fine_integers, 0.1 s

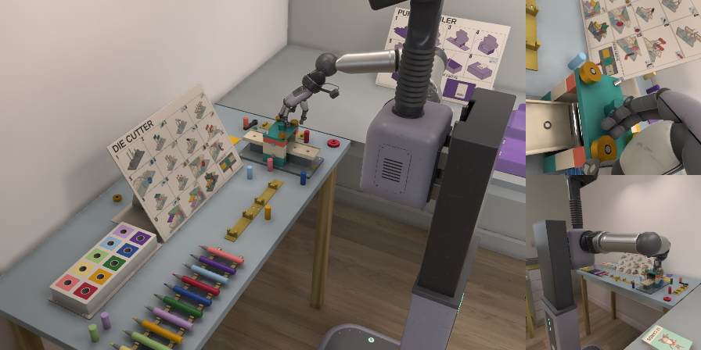R 443 -279 124, 1 0 -100, 74 68 1, 31, tips 12 17 105, 20 61 105, 6 61 105, -8 34 55. Base. Camera -170 1081 1007, 38 -71 -59, -88 -47 0
44290,-27856,12422,12635,28685,64,3136,1242,1715,10465,2018,6108,10486,557,6113,10546,-822,3399,5526,0,0,0

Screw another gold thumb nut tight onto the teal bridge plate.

44446,-28045,12414,12657,28739,-30,3110,1265,1744,10462,2016,6123,10486,560,6105,10550,-820,3388,5487,6,-11,-3
